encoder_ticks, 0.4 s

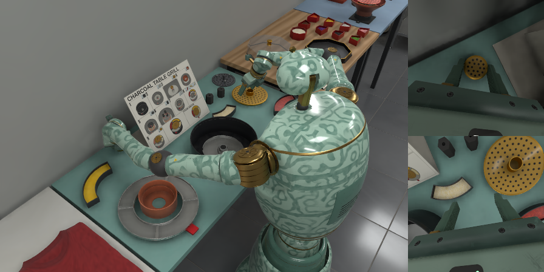R joints 104 54 -88 115 -137 97 32, 552 -237 141, 39 1 -92, 1 -100 0, 72. L joints 80 32 -58 38 -120 71 -52, 742 356 18, 45 -25 -86, -49 -87 0, 46. Torso joints 235. Base. Camera -381 860 1130, 56 -49 -67, -66 -75 0
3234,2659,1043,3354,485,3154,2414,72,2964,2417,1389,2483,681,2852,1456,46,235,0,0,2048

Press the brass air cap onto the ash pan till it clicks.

3235,2659,1043,3355,485,3154,2414,72,2947,2501,1381,2642,665,2883,1532,36,235,0,0,2048
